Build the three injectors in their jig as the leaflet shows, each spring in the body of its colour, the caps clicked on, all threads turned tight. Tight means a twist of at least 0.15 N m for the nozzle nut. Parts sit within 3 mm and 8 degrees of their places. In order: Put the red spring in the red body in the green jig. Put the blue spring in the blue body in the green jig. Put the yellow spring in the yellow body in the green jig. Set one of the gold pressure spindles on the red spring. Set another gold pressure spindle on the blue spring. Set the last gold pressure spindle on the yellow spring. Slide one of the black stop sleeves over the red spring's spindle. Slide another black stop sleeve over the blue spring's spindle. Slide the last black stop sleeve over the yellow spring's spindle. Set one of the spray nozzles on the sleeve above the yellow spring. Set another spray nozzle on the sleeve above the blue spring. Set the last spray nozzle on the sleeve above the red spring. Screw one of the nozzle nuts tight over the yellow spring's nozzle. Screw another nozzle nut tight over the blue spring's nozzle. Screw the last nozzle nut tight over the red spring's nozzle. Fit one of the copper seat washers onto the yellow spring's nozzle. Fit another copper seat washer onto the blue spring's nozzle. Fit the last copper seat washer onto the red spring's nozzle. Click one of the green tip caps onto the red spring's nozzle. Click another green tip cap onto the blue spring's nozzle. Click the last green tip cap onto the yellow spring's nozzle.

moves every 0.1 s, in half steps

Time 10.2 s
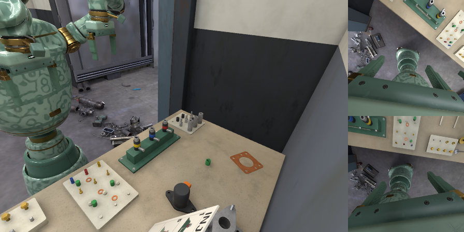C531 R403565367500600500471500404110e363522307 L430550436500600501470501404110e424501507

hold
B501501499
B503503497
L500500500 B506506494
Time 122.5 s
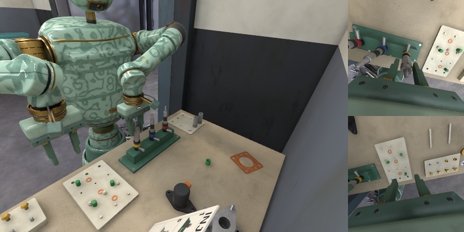C531 R435592333500600500438500421045e362536327 L471607383501600501448501415036e502525441

L500498500500386500500
L497498500499386499500
L499498501499394499500
L499500501500432500500
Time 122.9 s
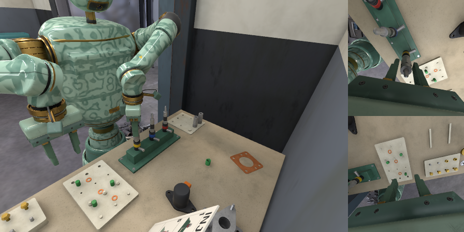C531 R435592333500600500438500421045e362536327 L471606382502600501523500403036e496517440

hold
hold
hold
L500498500500500500484
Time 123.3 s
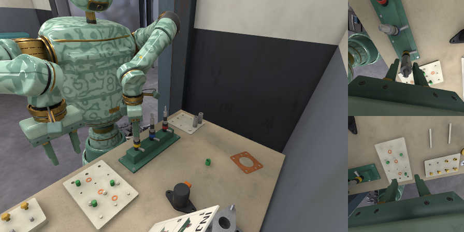C531 R435592333500600500438500421045e362536327 L471607382501600501528501404036e495516440

hold
hold
hold
L500498500500508500500
L500498500500548500500
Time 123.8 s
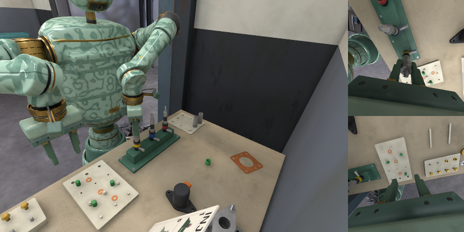C531 R435592333500600500438500421045e362536327 L471606382501600501526501403025e495517440

L500498500500590500500
L501498501500610500500
L500498500500614500500
L500498500500614500500
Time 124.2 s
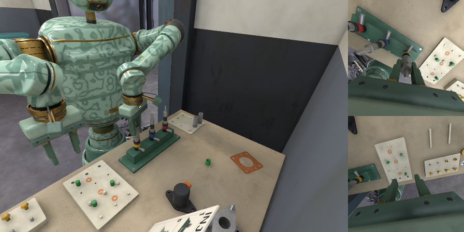C531 R435592333500600500438500421045e362536327 L471607383502600501455501411025e501524441

L500498500501614501500
L500496500501616501500
L500496500500614500500
L501496499500616500500
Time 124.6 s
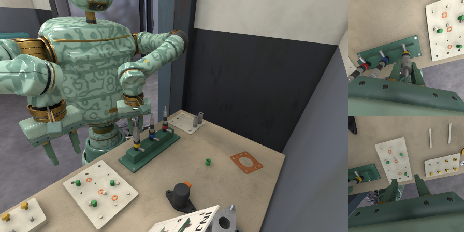C531 R435592333500600500438500421045e362536327 L471607383501600501404502473025e505533442

L501496499500614500500
L501496499500614500500
L500496500500614500500
L500496500500614500500
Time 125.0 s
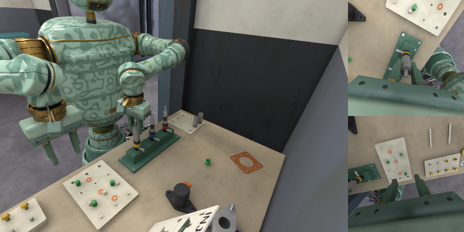C531 R435592333500600500438500421045e362536327 L471607383502600501416501554025e507542443

L500496500501614501500
L501496501501614501500
L501496501500614503500
L501496501500614503500
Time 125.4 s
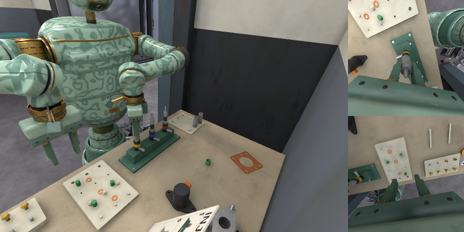C531 R435592333500600500438500421045e362536327 L471607382502600501483499599025e507550444

L501496501500616500500
L501496501500616500500
L501496501500616500500
L503496503500614500500
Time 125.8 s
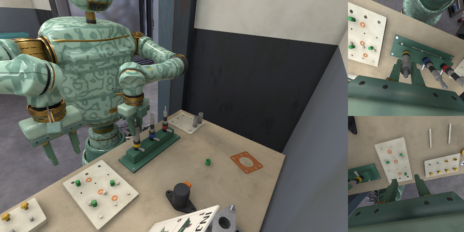C531 R435592333500600500438500421045e362536327 L470607382501600501563499578025e506557444

L503496503500614500500
L503496503500614500500e490536501
L503496503501614501500
L504496504501614501500
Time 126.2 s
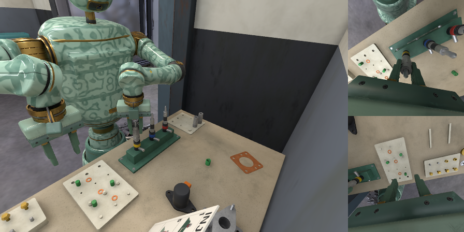C531 R434592333500600500438500421045e362536327 L470607382501600501600499506025e504565444

L504496504500614500500
L504496504500614500500e484538501
L504496504500616503500
L506496503500614503500
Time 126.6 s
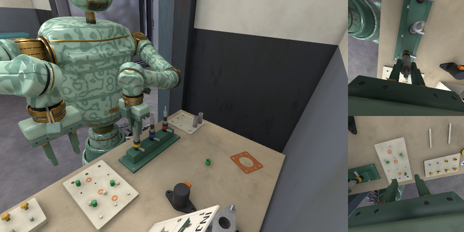C531 R434592333500600500438500421045e362537327 L470607382501600501571499429025e501572444

L506496503500606500511
L506496503500568500500
L506496503501526501500
hold
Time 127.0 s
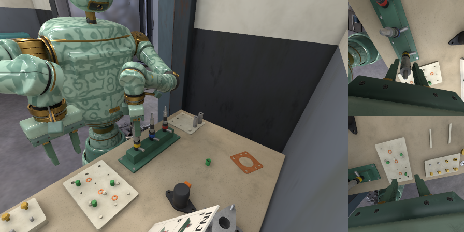C531 R435592333500600500438500421045e362536327 L471606383501600501528500404036e499576444

L496500501500492500500
L496500501500454500500e506492500
L499498501500412500500
L500498500501390499500
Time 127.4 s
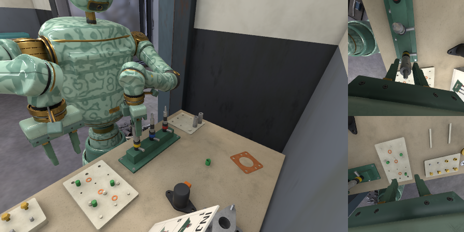C531 R435592333500600500438500421045e362536327 L471606382501600501548500412036e500573444

L500498500501386499500e520466500
L499498501500386500500
L499498501499386499500
L500498500499384499500
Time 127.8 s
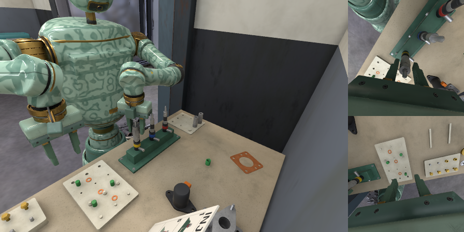C531 R435592333500600500438500421045e362537327 L471606382501600501599499487036e504566444

L499498501500386500500e510468502
L499498501500388500500
L499500501500386500500
L500500500500384500500
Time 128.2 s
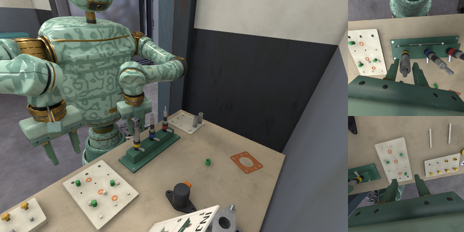C531 R435592333500600500438500421045e362536327 L471606382501600501576499565036e506558444

L500498500500386500500
L499498501500388500500
L499498501500386500500e503468497
L499498501500384500500
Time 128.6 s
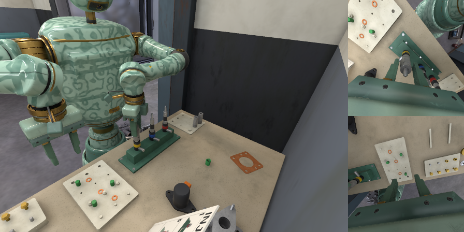C531 R435592333500600500438500421045e362536327 L471606382501600501502499600036e507550444

L499498501500386500500
L499498501500386500500
L497498500500386500500
L499498499500386500500
